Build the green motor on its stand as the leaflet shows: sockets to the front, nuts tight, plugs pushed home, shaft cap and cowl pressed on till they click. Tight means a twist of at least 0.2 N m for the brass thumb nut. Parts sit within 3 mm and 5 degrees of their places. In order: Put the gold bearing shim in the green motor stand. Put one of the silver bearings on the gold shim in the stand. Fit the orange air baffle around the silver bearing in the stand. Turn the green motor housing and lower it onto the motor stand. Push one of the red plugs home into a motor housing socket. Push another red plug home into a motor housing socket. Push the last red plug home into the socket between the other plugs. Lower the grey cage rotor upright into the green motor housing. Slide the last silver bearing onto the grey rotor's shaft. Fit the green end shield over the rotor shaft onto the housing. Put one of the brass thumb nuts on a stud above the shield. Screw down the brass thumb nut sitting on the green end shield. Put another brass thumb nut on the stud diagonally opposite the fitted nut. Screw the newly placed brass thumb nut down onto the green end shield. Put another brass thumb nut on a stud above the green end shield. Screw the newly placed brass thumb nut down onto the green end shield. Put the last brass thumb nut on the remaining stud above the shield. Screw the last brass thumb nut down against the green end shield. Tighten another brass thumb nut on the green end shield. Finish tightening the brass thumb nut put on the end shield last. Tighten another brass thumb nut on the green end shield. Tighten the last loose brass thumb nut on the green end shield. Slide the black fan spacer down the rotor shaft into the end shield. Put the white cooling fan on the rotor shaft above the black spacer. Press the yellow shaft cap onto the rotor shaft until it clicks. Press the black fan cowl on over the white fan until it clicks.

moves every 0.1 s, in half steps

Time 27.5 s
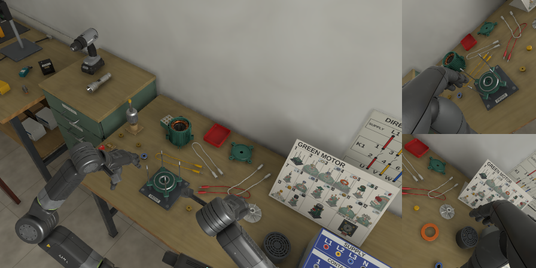C549 R527715353500600500562500578096t515488623i521606624m504606625r487607622l472604602e560710288 L444725396500600500438500422096t515512623i521394624m504394625r487393622l472396602e381733355

R500498496 L500498496
R500494496 L500492496
R497482492e495486498 L498482495e496486494
R495468491503500499500e493470492 L497470492503500499500e490470489
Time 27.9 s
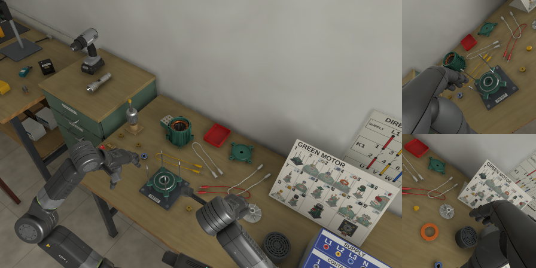C549 R527713353500600500562500578096t515488623i521606624m504606625r487607622l472604602e559709288 L444723396500600500438500422096t515512623i521394624m504394625r487393622l472396602e381732355

R493456490e492456490 L494458489e485454484
R497452492e492452490 L495450491e488444483
R500444496e487450490 L500444496e492436483
R502444496e484450491 L501444498e493434481
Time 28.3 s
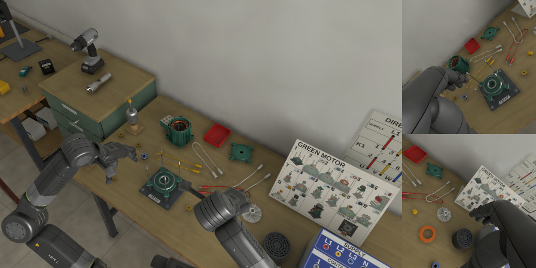C549 R526702351500600501562499578096t515488623i521606624m504606625r487607622l472604602e557699285 L443712395501600501438501422096t515512623i521394624m504394625r487393622l472396602e378720351

R501452498501500498500e487452490 L501450498e491442485
R501456498e490454489 L501454498501500498500e491446487
R501456498e489454491 L501454498e491448487
R502458496e491458491 L502458496e490448489
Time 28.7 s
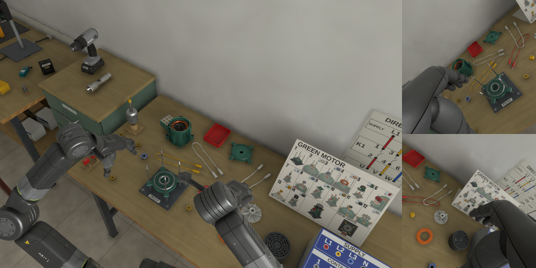C549 R526693351501600501562498578096t515488623i521606624m504606625r487607622l472604602e554689282 L443703395501600501438501422096t515512623i521394624m504394625r487393622l472396602e377708347

R502458496e491456491 L502458496e492448490
R501458498e491456491 L501458498e492448490
R501458498e491456491 L501456498e493448490
R503458499e490456493 L503456499e495446491
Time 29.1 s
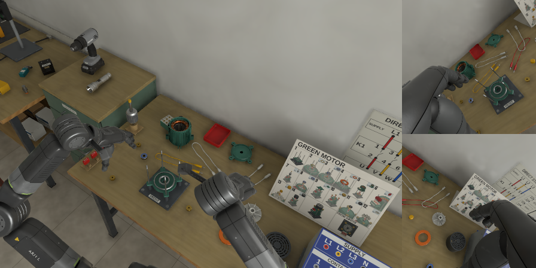C549 R526684352501600501562498578096t515488623i521606624m504606625r487607622l472604602e553680280 L443695395501600501438501422096t515512623i521394624m504394625r487393622l472396602e375696345

R503456499e490456493 L503456499e497446492
R503458499499500502500e490456493 L503456499e497448492
R503456499e490456493 L503456499e497448492
R504458500e489458495 L503458499499500502500e498448495
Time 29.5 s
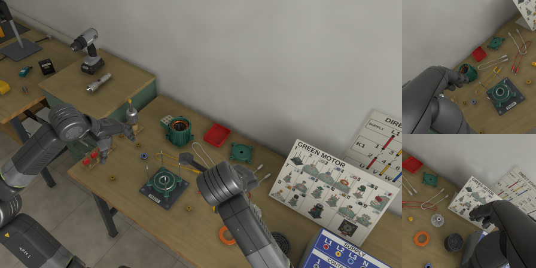C549 R526675352500600500562499578096t515488623i521606624m504606625r487607622l472604602e551671279 L444686395501600501438501422096t515512623i521394624m504394625r487393622l472396602e375685343

R504458500e491458496 L503458499e498450495
R504460500e491458496 L504458502e498450495
R504460502e491458496 L504458502e498452495
R504466502e495460496 L504464500e495456498
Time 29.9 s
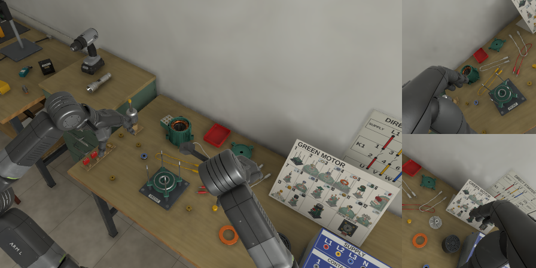C549 R526667352500600500562499578096t515488623i521606624m504606625r487607622l472604602e549662278 L444677396500600500438500422096t515512623i521394624m504394625r487393622l472396602e375674342

R504476502499500502500e501466498 L504474500e494464499
R504488500e503482499 L504488502
hold
hold
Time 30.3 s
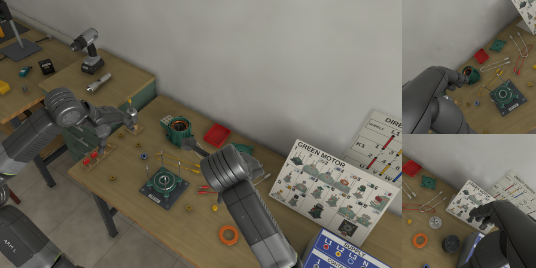C549 R527666353500600500562500578096t515488623i521606624m504606625r487607622l472604602e550658277 L444676396500600500438500422096t515512623i521394624m504394625r487393622l472396602e374669342

R503496499 L503494499500500500500
L502494496
hold
B500502500
